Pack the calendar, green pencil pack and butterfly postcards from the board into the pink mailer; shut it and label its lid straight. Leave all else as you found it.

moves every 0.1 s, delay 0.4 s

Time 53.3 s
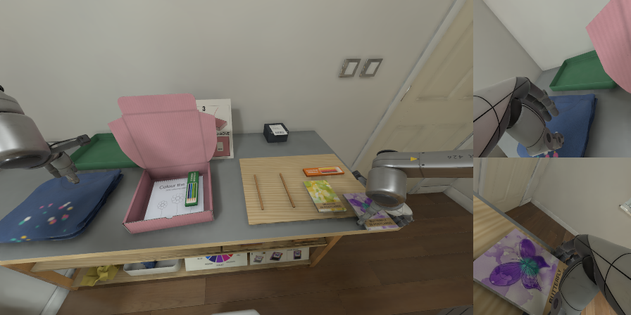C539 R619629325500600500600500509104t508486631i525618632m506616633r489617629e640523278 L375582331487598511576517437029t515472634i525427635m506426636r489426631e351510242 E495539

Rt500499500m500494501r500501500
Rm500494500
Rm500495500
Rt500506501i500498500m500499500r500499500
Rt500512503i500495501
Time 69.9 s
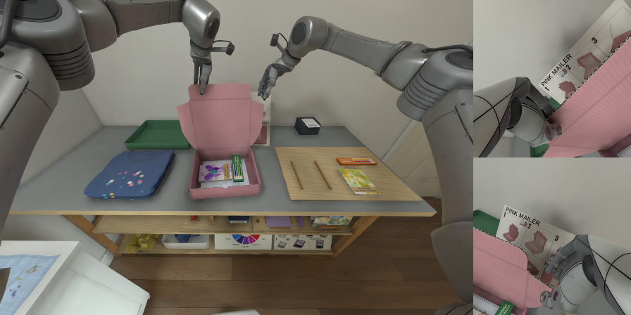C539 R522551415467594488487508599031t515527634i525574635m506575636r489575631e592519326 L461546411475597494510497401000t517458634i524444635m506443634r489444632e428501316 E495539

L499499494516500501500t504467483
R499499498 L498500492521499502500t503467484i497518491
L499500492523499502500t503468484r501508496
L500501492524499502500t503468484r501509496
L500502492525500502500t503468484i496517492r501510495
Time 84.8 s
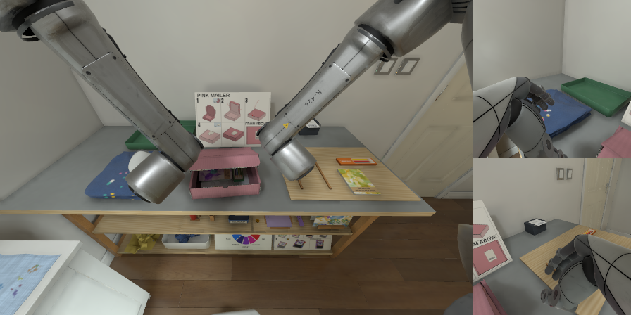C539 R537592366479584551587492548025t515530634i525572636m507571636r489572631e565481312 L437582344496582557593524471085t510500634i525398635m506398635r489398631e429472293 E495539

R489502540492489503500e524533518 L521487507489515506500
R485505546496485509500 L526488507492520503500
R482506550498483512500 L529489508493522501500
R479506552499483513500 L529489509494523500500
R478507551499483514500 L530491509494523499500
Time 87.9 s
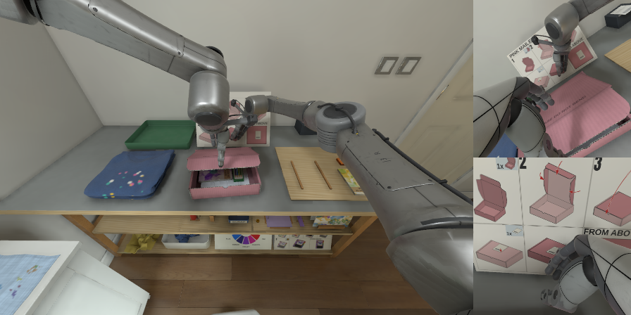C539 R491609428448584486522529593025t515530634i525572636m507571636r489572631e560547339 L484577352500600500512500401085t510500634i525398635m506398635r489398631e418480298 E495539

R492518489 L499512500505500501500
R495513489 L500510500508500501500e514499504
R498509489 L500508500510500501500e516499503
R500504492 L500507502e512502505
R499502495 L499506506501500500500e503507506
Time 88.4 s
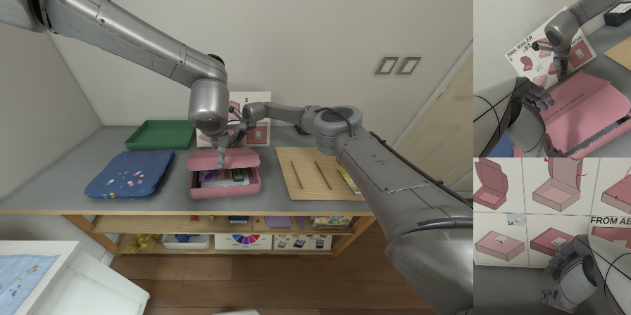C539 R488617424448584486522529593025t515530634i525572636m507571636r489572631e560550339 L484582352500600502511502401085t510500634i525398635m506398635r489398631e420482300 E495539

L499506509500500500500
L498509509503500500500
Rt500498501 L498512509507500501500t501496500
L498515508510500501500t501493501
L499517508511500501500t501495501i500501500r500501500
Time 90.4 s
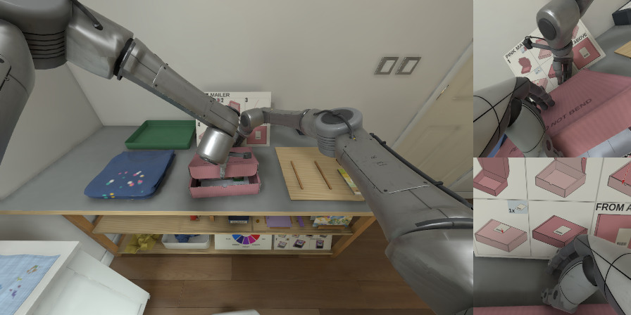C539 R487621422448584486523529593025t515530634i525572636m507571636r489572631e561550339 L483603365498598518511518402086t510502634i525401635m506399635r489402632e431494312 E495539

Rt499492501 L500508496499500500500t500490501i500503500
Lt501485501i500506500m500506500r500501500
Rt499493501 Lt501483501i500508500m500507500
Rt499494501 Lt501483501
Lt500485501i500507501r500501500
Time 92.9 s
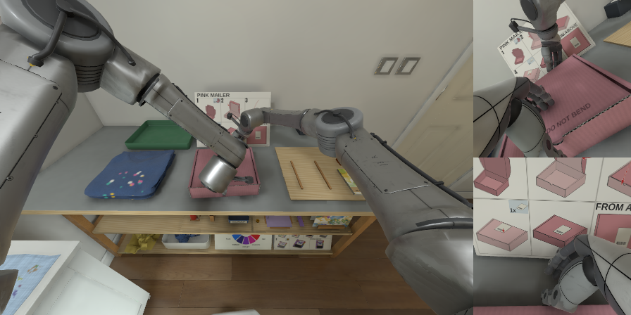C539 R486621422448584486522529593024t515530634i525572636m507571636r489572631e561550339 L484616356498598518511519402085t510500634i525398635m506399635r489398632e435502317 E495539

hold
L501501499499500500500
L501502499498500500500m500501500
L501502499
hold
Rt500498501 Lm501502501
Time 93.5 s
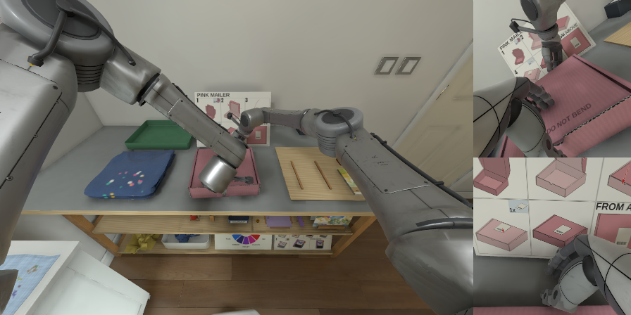C539 R487621421448584486522530593025t515530634i525572636m507571636r489572631e561550339 L484616356498598519511519402087t510500634i525399635m506396635r489398632e436502317 E495539

hold
R500498499t499496501i500501500m500502500r500501500 Li500502500r500501500
R501493503t499495500i500502500m500503500r500502500 L500497499t501496500i500505500m501506500r500504500
R504485507 L500491499t501493500i500508500m501509500r500508500
R510473511t500499500 L499481499499500499500t502490500i500510500m500511500r500510500
R516463512t500502500 L496474497499498498500t502490500i500511500m500511500r500510500
R523459508500504500500 L488472495499493497500t502490500i500511500m500511500r500510500
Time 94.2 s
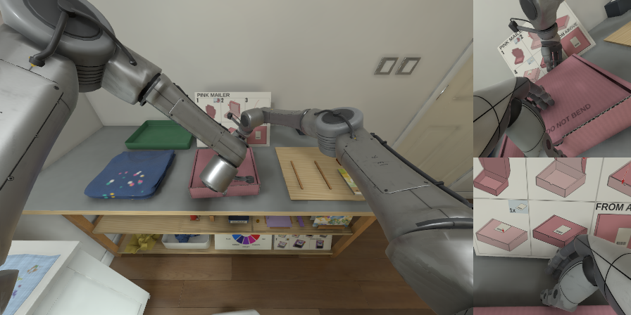C539 R487620422448584486522529593029t515527635i525573636m507573636r489573631e561550339 L484615356498598518511518402084t510499634i525401635m506398636r489400632e436502317 E495539

R528461503500509500500 L479474494498488495500t502490500i500511500m500511500r500511500
R533468497501516500500 L470478492497483492500t502490500i500510500m500510500r500511500
R536476492501524501500 L463481490497478490500t502491500i500510500m500510500r500511500e465490487
R538482488500531501500 L459483489497476489500t502491500i500511500m500511500r500511500e463491485
R538485486500535501500 L458483489497476490500t502490500i500511500m500511500r500511500
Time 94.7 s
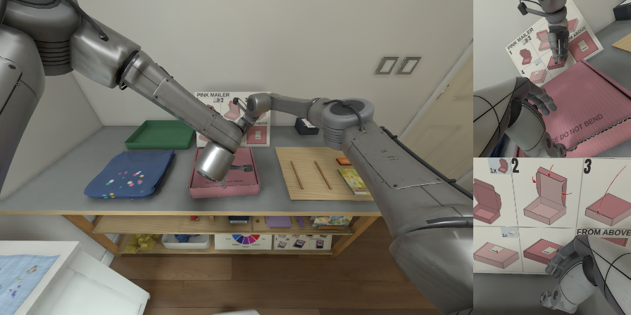C539 R496603427447584489528529591030t515527635i525574636m507574636r489574631e566541338 L480604355501599516521515403051t513484634i525418636m507416635r489416632e428494311 E495539

R538487485500536500500 L457485488496476490500t502490500i500505500m500506500r500506500
R538488486500537500500 L457485489496475489500t501491500i500505500m500505500r500505499
R537488486500537500500 L457488492495475489500t500500499i500503499m500502499
R537488486500537501500e492480494 L457491495493476490500t500496499i499506499m500504499e461505480
R536491487500536503500 L457497500491477490500t500499500i500501500m500502500e463509481
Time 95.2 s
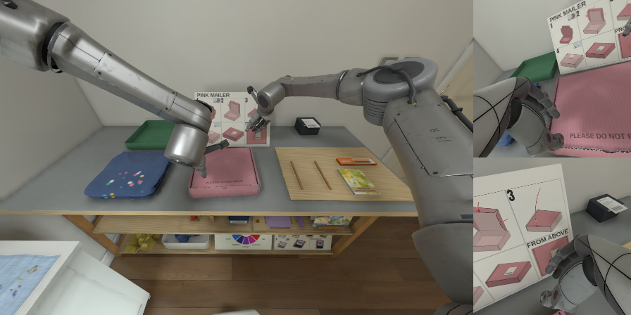C539 R516594424447583520571530564030t515527635i525574636m507574636r489574631e578521332 L460595350514598514560503420020t515469634i525433636m507432636r489433632e407489302 E495539

R535496488500534506500 L458501503490478489500t500499500m500499500
R534503488501532512500 L458504506490478489500t500494499i500502499m500502500
R534510488503530517500 L457505507489478489500t500499500i500499500m500501500
R533515488505528521500 L458505507489478489500t500499500i500501500m500501500
R532517488506526523500 L459505507490479489500t500495498i500502499m500501499
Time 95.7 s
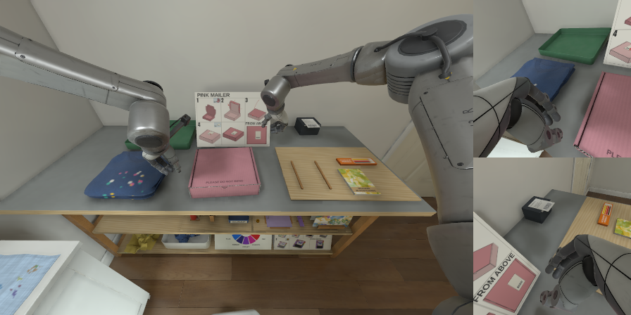C539 R535588419464580548593534515030t515527635i525574636m507574636r489574631e578510328 L441591348526596511584483449012t516464634i525438635m507435635r489435631e390490292 E495539

R531518488507526524500 L461505506490480490500t500502500i500499500m500499500e482516493
R530518488507526525500 L464504505491481491500t500498500i500501500m500501500
R530518488507526525500 L473503504493485493500t500495499i499503499m500502500
R530518489507525524500e529513486 L481502502495490495500t501489497i499506498m500504499
R528516490507524523500e524511487 L491500501t499504502i500497501m500499501
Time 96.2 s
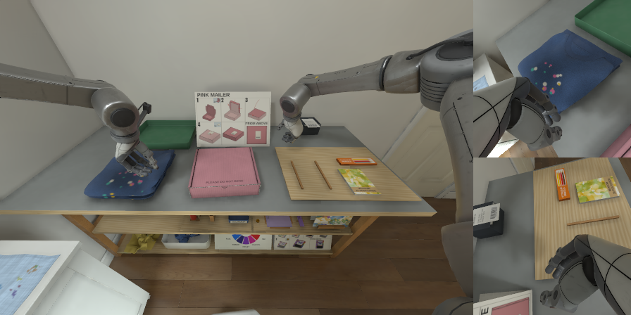C539 R552594415469564571572564473030t515527635i525574636m507574636r489574631e592512324 L419594351543590507590458491006t517460633i525439634m507437634r489435631e373500284 E495539

R525515490506522521500 Li501494502
R519511492505517516500 Lm500497501
R513507494503511511500
R506503497501506505500 L500500499
R502501498500502502500
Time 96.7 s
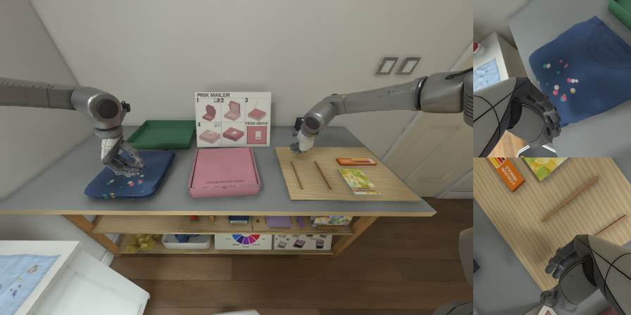C539 R567603411484542589521590461030t515527635i525574636m507574636r489574631e609518316 L409595353550586507585450512003t517458633i524439635m507438635r489435631e368505281 E495539

hold
hold
hold
hold
R500498499
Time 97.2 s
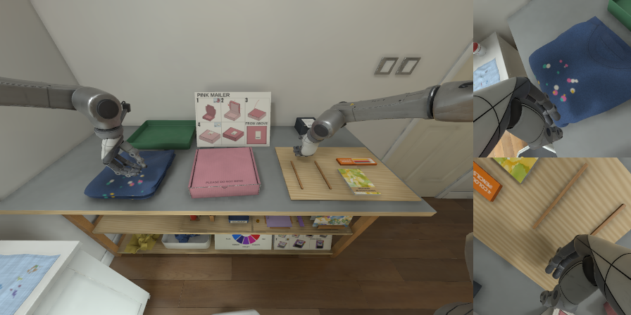C539 R573606409492537592502593463030t515527635i525574636m507574636r489574631e615520312 L409595353550586507586450512011t516463635i525436635m507436635r489435631e368505282 E495539

R501498499 L501498498
hold
hold
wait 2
B505493499
B512482498
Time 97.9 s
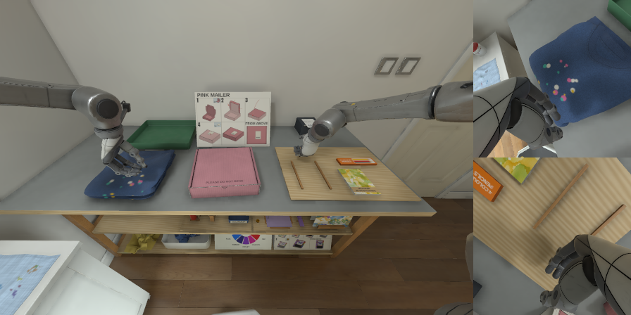C539 R573606410491537592503593463030t515527635i525574636m507574636r489574631e615520312 L409595353550587507586450512011t516463635i525436635m507436635r489435631e368505281 E495539

B521470497
B528461495
R504502502 B533454493
B534451493
B534452494
B530458495
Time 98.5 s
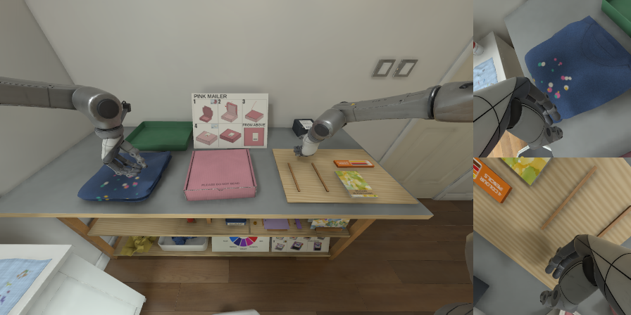C539 R573605410492537593503593463030t515527635i525574636m507574636r489574631e618521315 L410595354550586507585449512011t516463635i525436635m507436635r489435631e372505286 E495539

B524466495
B516476496
B508488498
hold
hold
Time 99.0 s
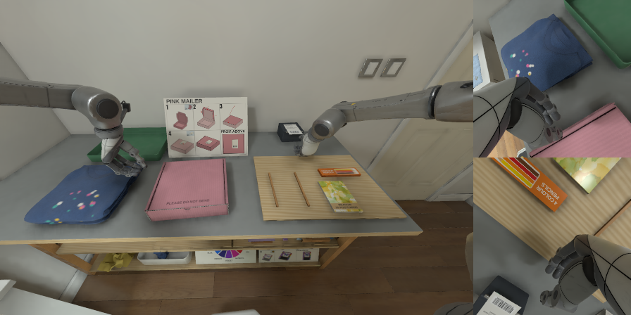C539 R572606409491537592502593463030t515527635i525574636m507574636r489574631e616520312 L409595353549587507586450512011t516463635i525436635m507436635r489435631e368505282 E495539

L498500499
hold
hold
hold
hold
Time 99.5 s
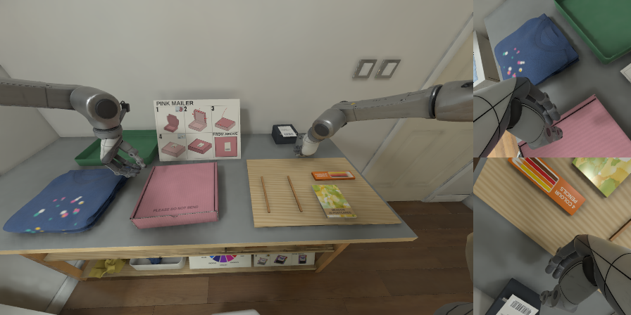C539 R573605410491537593503593463030t515527635i525574636m507574636r489574631e615520312 L409595353550586507586450512011t516463635i525436635m507436635r489435631e368505282 E495539

hold
hold
hold
R499503508502500500500t501505500i500496500m500496500r500497500
R498508518503500500500t501505499i499498499m500498499r500495500
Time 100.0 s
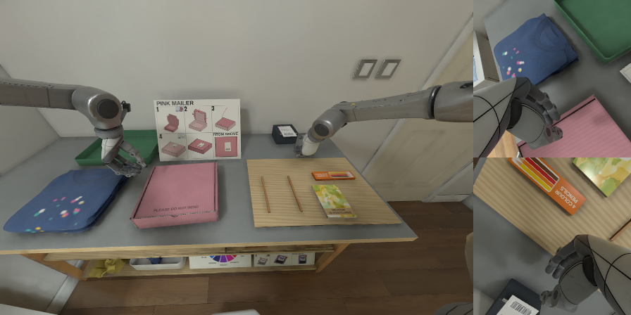C539 R573606410491537592503593463030t515527635i525574636m507574636r489574631e615520312 L409595353550587507586450512011t516463635i525436635m507436635r489435631e368505281 E495539

R497513530505500500500t501509498i499495499m500497499
R497516538507500500500t500502500i500498500m500497500r500498500
R496515538507500500500t500503499i500498500m500498500
R497511533506500500500t500507498i500496499m500498499
R498505525t500499500i500501500m500499500
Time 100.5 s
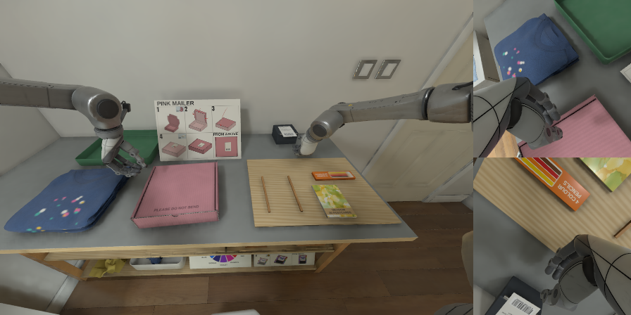C539 R572608415491535593503594465023t515532634i525571635m507571635r489570631e611525317 L409595353550587507586450512011t516463635i525436635m507436635r489435631e368505282 E495539

R498501518502500500500t499496501i500501500
R499499515i500502501m500500501
R499499514
R499499512
R499499508
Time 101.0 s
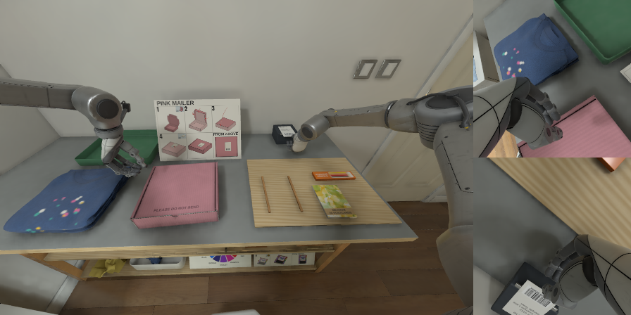C539 R571614433492527596502596473015t516537633i525568635m507568635r489569631e604535324 L409595353550587507586450512011t516463635i525436635m507436635r489435631e368505281 E495539

R500498503
hold
hold
hold
Rt500501500i500498500m500498500r500498500
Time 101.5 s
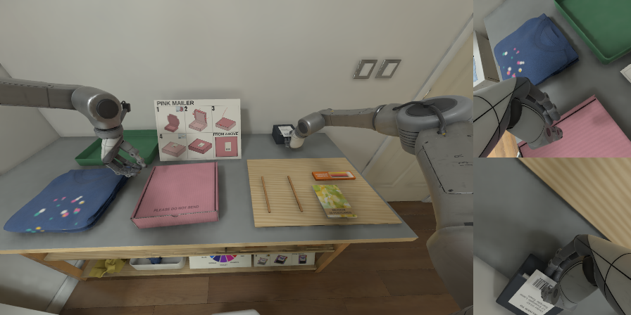C539 R570614439491526596502596474020t516533634i525569635m507568636r489569631e601539326 L409595353550587507586450512011t516463635i525436635m507436635r489435631e368505281 E495539

Rt501504500i500495500m500494500r500495500
Ri500495500
Rt501504501i500495500m500494500r500495500
Rt500503501i500495500m500494500r500495500
Rt501504500i500495500m500494500r500495500
Rt501506500i500494500m500494500r500495500
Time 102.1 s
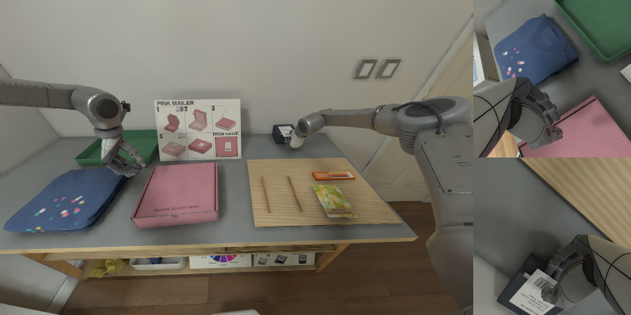C539 R570614439491526596502597474014t516535634i525566636m507565636r489566631e601540326 L409595353550587507586450512011t516463635i525436635m507436635r489435631e368505281 E495539

Rt501506500i500494500r500495500
Rt501505500
Rt500505498i499498499m499497499r500494500
Rt501510495i499496497m499495497
R500497497499500500500t501514494i498493496m499494497
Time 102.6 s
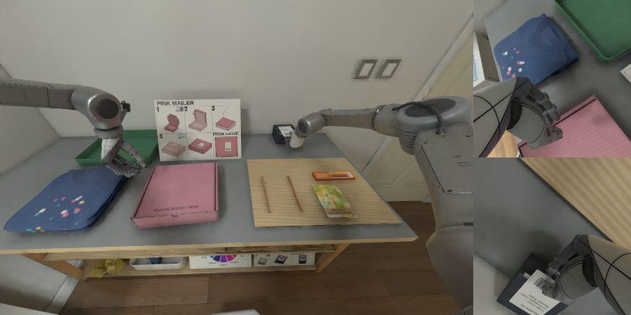C539 R570614439491526596502597474001t517540635i525559636m507557636r489559631e601540326 L409595353550587507586450512011t516463635i525436635m507436635r489435631e368505281 E495539

R500494495498500500500t501514495i499494497m500495497
R500488489495500500500t501514495
R501483483494500500500t501513495m500494497
R502475476493500499500t501513496i499493498
R502472470492500499500t500512496
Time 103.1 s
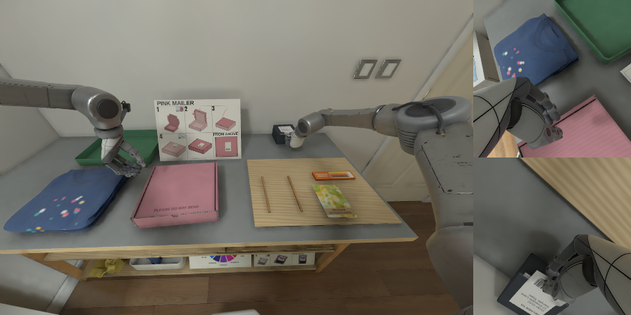C539 R570614439491526596503596474000t517543634i524555635m506555636r489552632e601539326 L409595353550587507586450512011t516463635i525436635m507436635r489435631e368505281 E495539

R502466464492500499500t500512495e512469485
R500464460492500500500t500513495
R493467458493500500500t500513495
R484474459494500500500t500513495i498494497
R472482462t500513495
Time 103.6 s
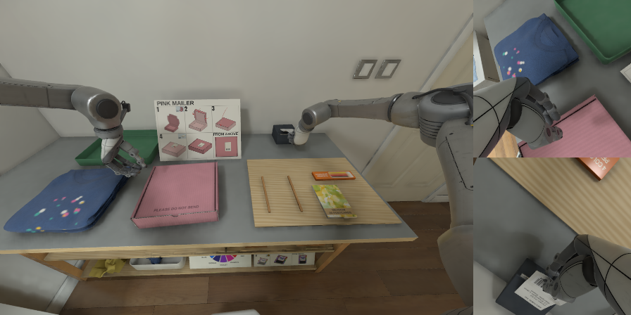C539 R571603428492538592504593462000t517543634i525555635m507555636r489552632e608527320 L409595353550587507586450512011t516463635i525436635m507436635r489435631e368505281 E495539

R463488463498499499500t500513495
R458492463t500513496m499496498
R456493463499499500500t500513496e485482503
R456493463t500513496e481482505
R456493463t500513495m500495497
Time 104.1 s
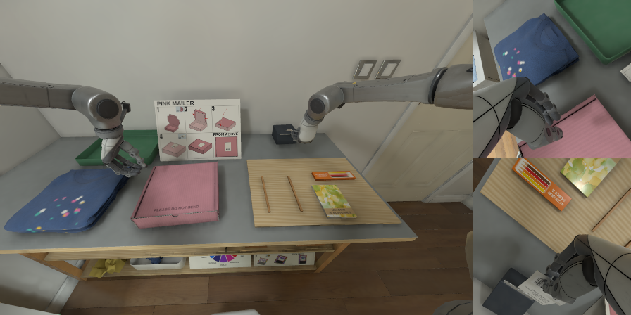C539 R563591407492546589504589454000t517543634i524555635m507555636r489552632e611514312 L409595353550587507586450512011t516463635i525436635m507436635r489435631e368505282 E495539

R456494463499499500500t500512495
R456493463t500512495
R456494463t499512496
R456494463500499500500t499512496e469485509
R456494463t499512496e466484509
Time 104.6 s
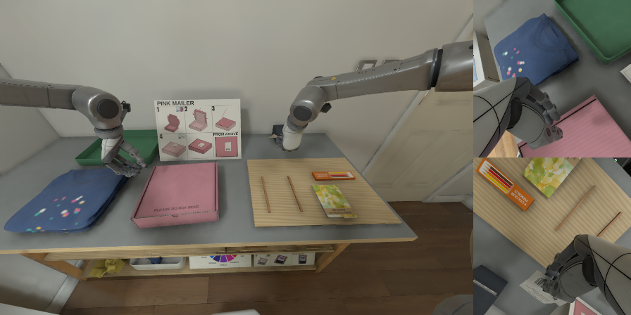C539 R541587388491546588505589454000t517543634i524556635m506555635r489552632e603504314 L409595353550587507586450512011t516463635i525436635m507436635r489435631e368505282 E495539

R457494464499499500500t499513496e464486509
R456495466t499513496e460488510
R455497469t499513496e457491510
R452501475500499501500t499512496e452495511
R450505481t499512496e449501512
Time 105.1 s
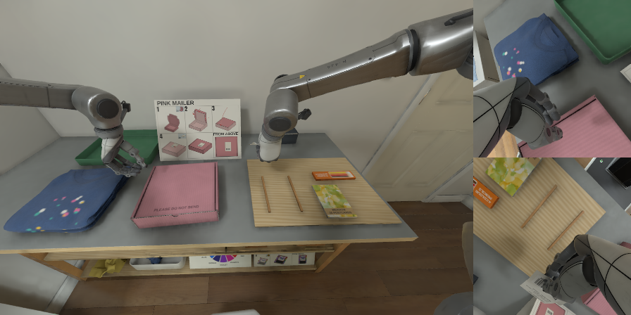C539 R518584369490546588506589454000t517543634i524556635m507555635r489552632e586496317 L409595353550587507586450512011t516463635i525436635m507436635r489435631e368505282 E495539

R448507485t499512495e445504511
R447509487t499512496e444508509
R446509488t499512496e445510507
R447509488t498512496e447513504
R447509488t498512496e448515502
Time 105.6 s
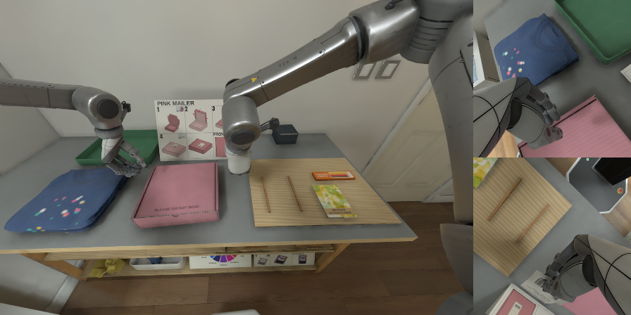C539 R493585356489547588506588454000t517543634i524556635m507555635r489552632e560493322 L409595353550587507586450512011t516463635i525436635m507436635r489435631e368505282 E495539

R448509489t498512496e449517499
R450508490t498512495
R454508490t498512495
R466506492t498512496
R477503495t498512496
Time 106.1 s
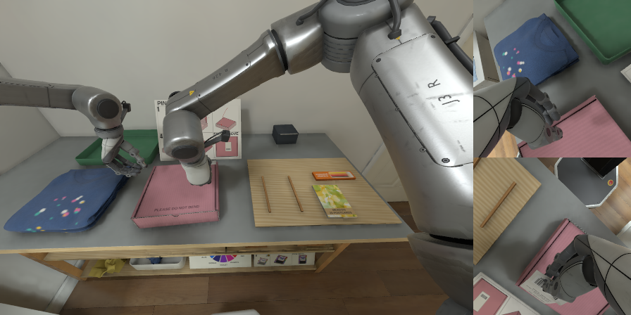C539 R467590350489547588506588453000t517543634i524556635m507555635r489552632e537497323 L410595353550587507586450512011t516463635i525436635m507436635r489435631e369505282 E495539

R489500498t498512496
Rt498512496
Rt498512496
R502499499t498512496i499494498
Rt498512495
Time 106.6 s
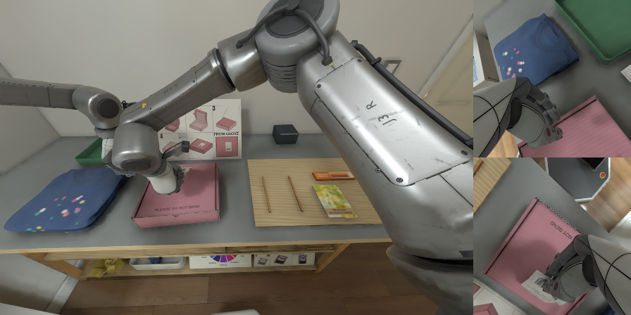C539 R445594346489547588506588453000t517543634i524556635m507555635r489552632e517504320 L410595353550586507586450512011t516463635i525436635m507436635r489435631e369505282 E495539

Rt497512496
R502499500t497512495
Rt497512496
Rt497512495
Rt497512496
